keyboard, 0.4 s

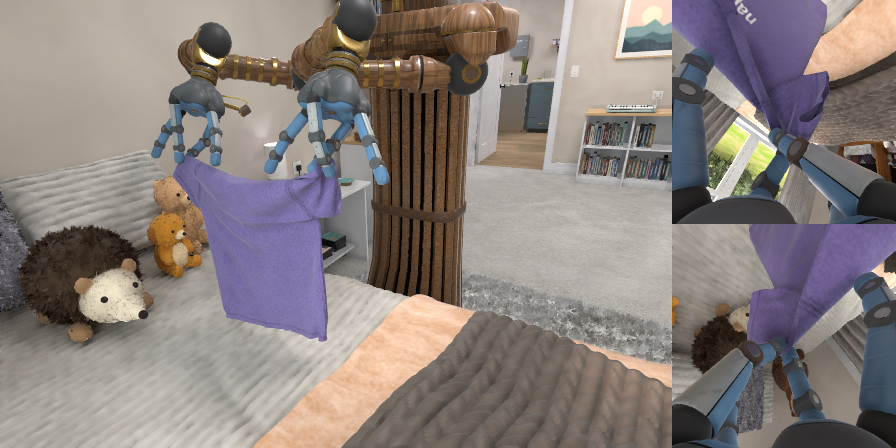R -368 175 915, -29 86 -41, -51 -50 -70, 0, tips 0 -9 181, 116 0 177, 0 7 183, -115 0 177. L -44 175 684, -29 87 -40, 51 50 71, 0, tips 0 -15 171, 116 0 177, -21 9 167, -129 0 171. Base. Camera 618, -3 37 93, 100 7 0

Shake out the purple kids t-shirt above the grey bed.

-
